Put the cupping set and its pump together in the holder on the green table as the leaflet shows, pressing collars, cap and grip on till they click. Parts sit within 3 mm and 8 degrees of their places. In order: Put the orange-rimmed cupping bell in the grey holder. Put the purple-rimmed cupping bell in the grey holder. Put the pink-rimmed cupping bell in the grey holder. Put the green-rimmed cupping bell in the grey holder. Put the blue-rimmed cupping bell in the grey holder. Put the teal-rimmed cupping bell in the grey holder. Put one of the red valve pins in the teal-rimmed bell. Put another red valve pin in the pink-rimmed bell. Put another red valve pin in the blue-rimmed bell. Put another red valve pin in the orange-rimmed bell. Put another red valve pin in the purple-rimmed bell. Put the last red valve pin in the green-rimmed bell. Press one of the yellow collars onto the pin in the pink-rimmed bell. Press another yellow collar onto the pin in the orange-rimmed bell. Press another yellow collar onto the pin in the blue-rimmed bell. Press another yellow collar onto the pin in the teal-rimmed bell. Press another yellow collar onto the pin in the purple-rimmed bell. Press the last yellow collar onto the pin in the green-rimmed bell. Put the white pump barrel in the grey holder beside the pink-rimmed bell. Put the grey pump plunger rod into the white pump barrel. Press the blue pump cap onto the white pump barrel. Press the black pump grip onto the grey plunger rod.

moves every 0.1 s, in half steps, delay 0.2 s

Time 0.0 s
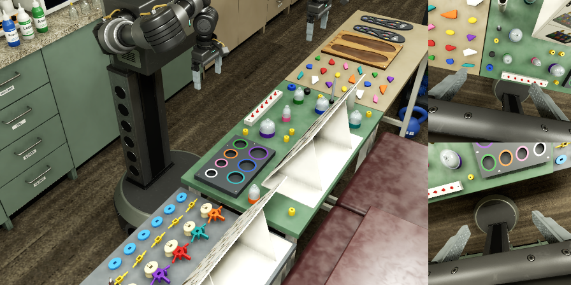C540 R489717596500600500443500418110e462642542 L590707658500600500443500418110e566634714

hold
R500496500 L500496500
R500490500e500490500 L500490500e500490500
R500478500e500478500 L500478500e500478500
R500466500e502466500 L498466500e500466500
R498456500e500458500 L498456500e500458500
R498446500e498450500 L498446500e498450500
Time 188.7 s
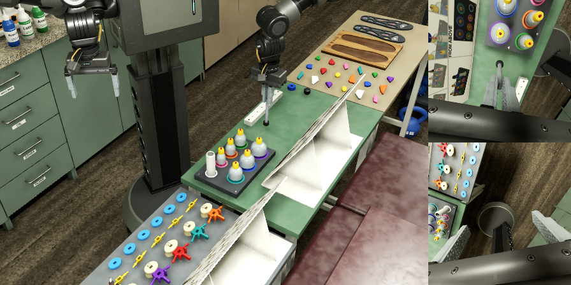C540 R411688533500600500400500497110e350606537 L535732581500600500418500557009e583636606

L406476418498500500500e409484423
L406476418e406488430
L406476418e407486438
L404474416e400490441
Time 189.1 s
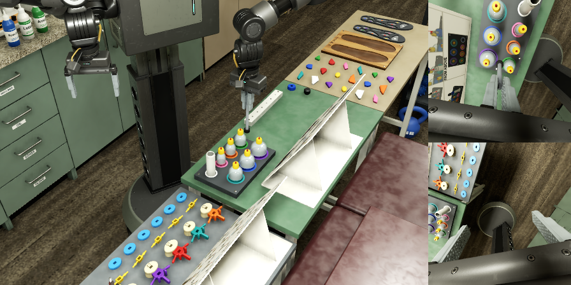C540 R411688533500600500400500497110e350606537 L519728568500600500418500557009e570633594

L406476418e397488448
L406476418
L418486428
L437504447
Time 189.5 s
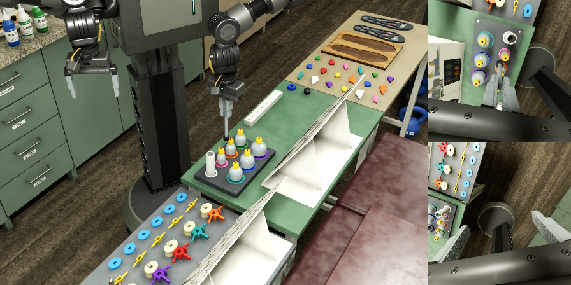C540 R411688533500600500400500497110e350606537 L501723552500600500418500557009e551631583

L463514469
L486512486
hold
hold
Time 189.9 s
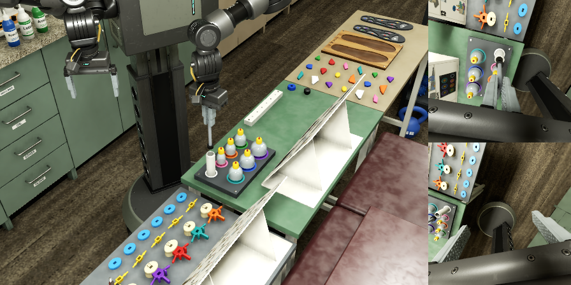C540 R410688533500600500400500497110e350606537 L490724543500600500418500557009e536632577

hold
L500518500
L500534500
L500540500
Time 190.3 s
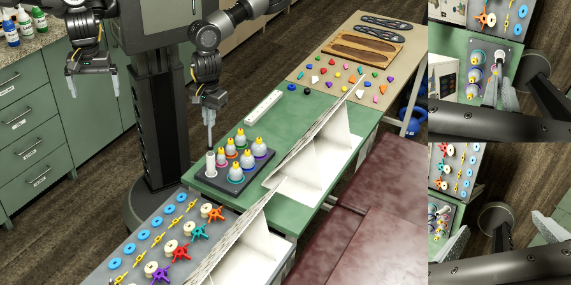C540 R411688533500600500400500497110e350606537 L490724543500600499418500557009e536632577

L500534500
L500540500
L500550502
L500560502e491538493
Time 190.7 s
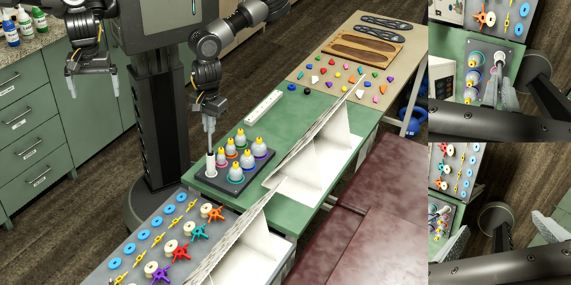C540 R411688533500600500400500497110e350606537 L490731542500600499418500557009e536637576

L500564500
L502566500
L500562500
L500552502
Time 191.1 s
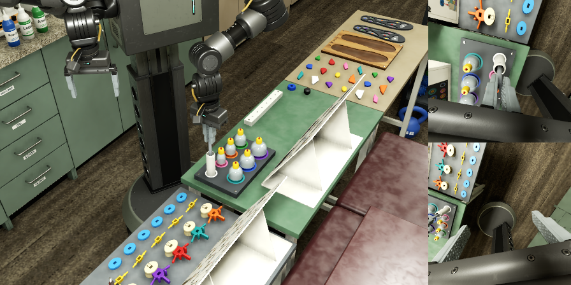C540 R410688533500600500400500497110e350606537 L490742542500600500418500557009e534644575

L500536502
L500520500
hold
hold
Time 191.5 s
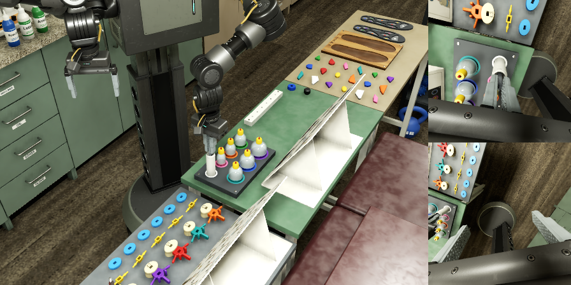C540 R411688533500600500400500497110e350606537 L490751543500600499418500557009e533652574

hold
L500500500500500500514
L500500500500500500513
hold
hold
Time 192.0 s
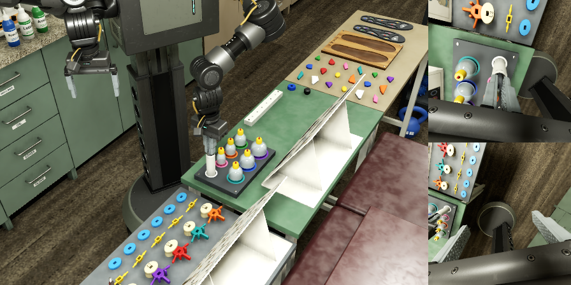C540 R411688533500600500400500497110e350606537 L490752543500600499418500557009e533652574

L500496500
L502476500
L505458505500500500530
L524460527
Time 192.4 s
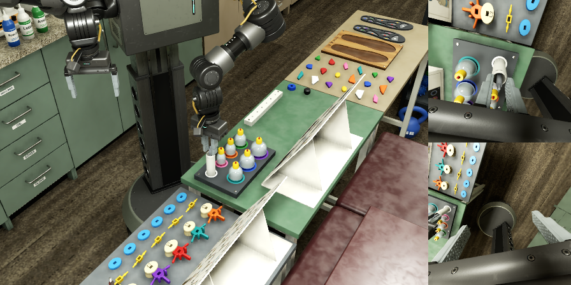C540 R411688533500600500400500497110e350606537 L490751542500600499418500557022e533652574

L547478553e564476520
L571498576e588488531
L580512586e597494537
L583518590
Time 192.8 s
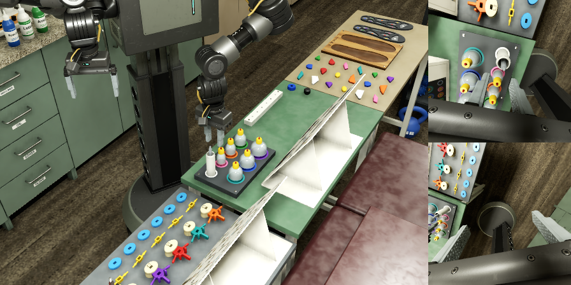C540 R410688533500600500400500497110e350606537 L495745548500600499418501557043e539648576

L581520590
L579520591
L577520591
L578520595e582512560
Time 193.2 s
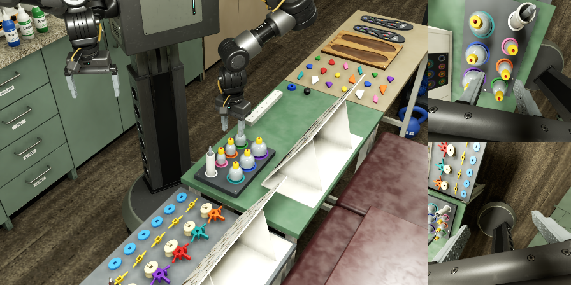C540 R411688533500600500400500497110e350606537 L513749567500600499418500557052e562648586

L576520597e579512562
L572518598e575510567
L567520601e576516571
L563520605e571522580
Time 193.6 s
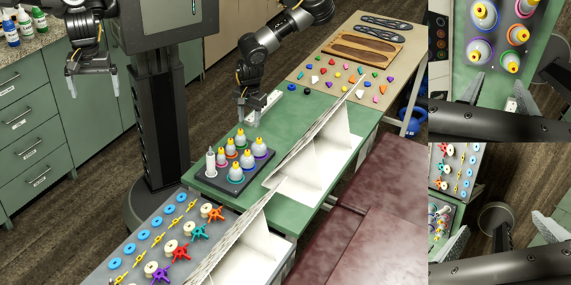C540 R411688533500600500400500497110e350606537 L525752582500600499418500557052e573650594

L562520608
L558520608e573542604
L555520607e566544613
L554520609e562540624
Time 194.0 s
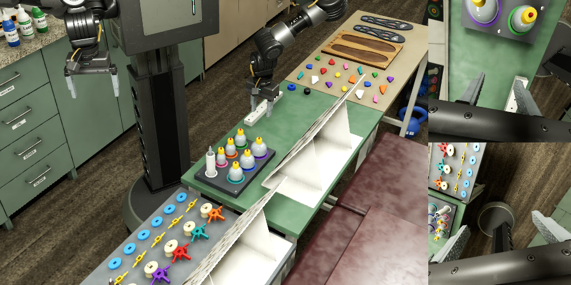C540 R411688533500600500400500497110e350607537 L537756602500600499418500557052e587654609

L554520609e556534637
L554520609e551532658
L554520609e539528672
L554518611e527512682
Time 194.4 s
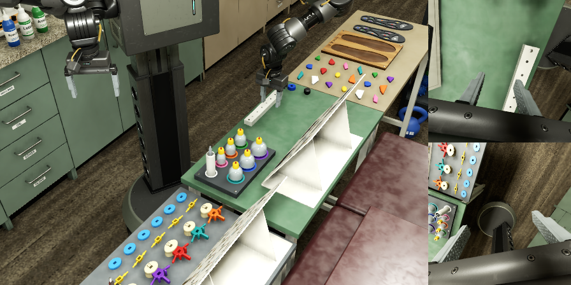C540 R411688533500600500400500497110e350607537 L547759622500600499417500556052e599662632

L554520611
L554520609500500500500
L551520607
L552518609
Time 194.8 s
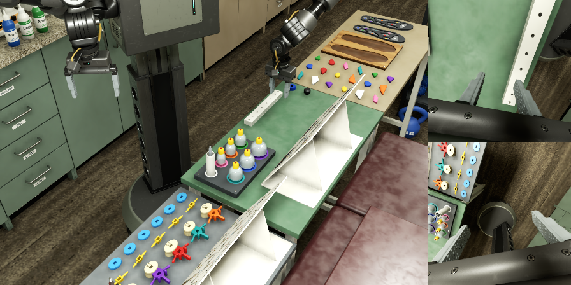C540 R411688533500600500400500497110e350606537 L558763643500600499417500556052e605665666

L554518609
L554518609
L551520603
L539526581
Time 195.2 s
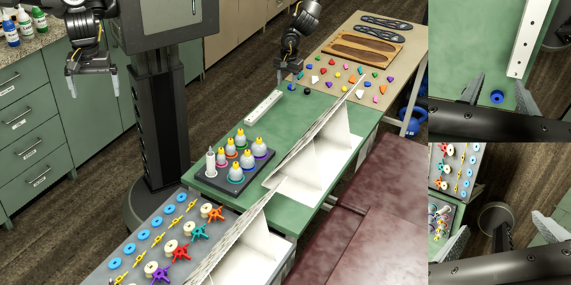C540 R411688533500600500400500497110e350606537 L568767663500600499417500556052e600660699

L527532553
L512524522
L505512507
L500502500
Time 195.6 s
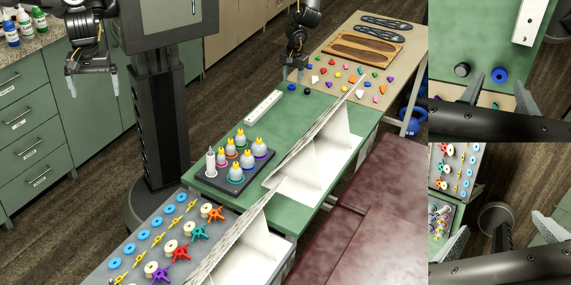C540 R410688533500600500400500497110e350606537 L575772677500600499417501556052e593654714

hold
hold
hold
L500514498500500502492
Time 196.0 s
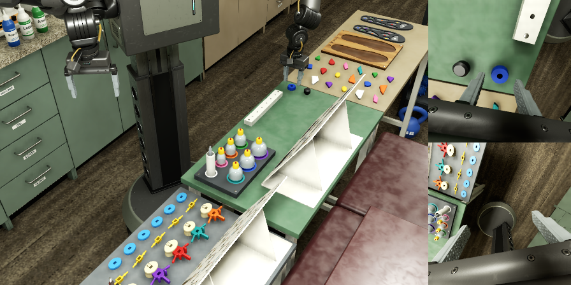C540 R411688533500600500400500497110e350606537 L575773677500600499417501556052e593654714

L499528496
L500536498
L498532498
L500522500
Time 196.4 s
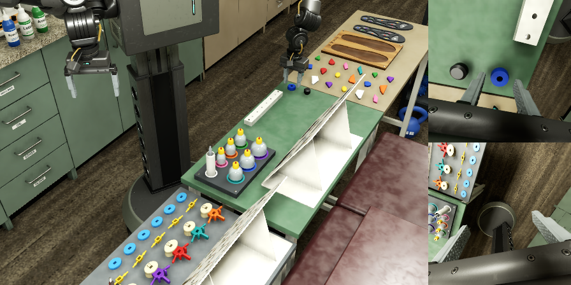C540 R411688533500600500400500497110e350606537 L575776677499600499417500556044e594655712

L498512500
L500504502
hold
hold
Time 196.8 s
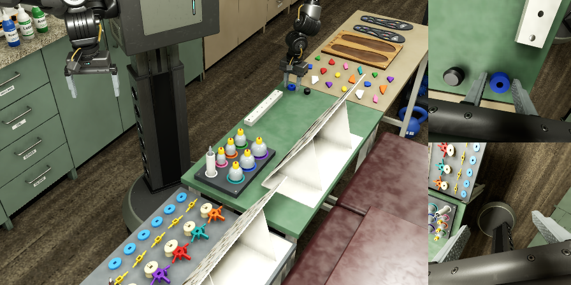C540 R411688533500600500400500497110e350606537 L575780677499600499417500556044e596658708

L500500498500500500479
hold
hold
hold
L498486498
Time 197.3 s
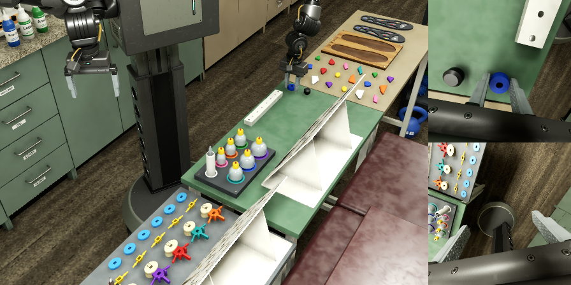C540 R411688533500600500400500497110e350606537 L575780677499600499417500556034e597658708

L496460490
L486442466
L473438431
L460450401
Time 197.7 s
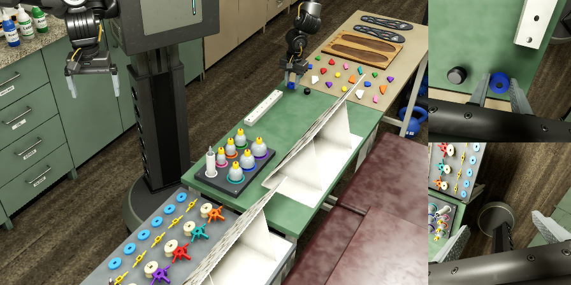C540 R411688533500600500400500497110e350606537 L574776675499600499417500556034e596657710

L458462385e540542394
L455472380e542550368
L455474380e535550351
L451474380
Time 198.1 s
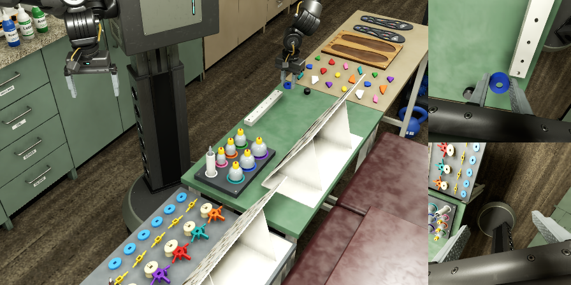C540 R410688533500600500400500497110e350606537 L567767658499600499417500556034e599659701

L449474383500500498500
L445472385
L441472386e488498310
L437472386e474480310
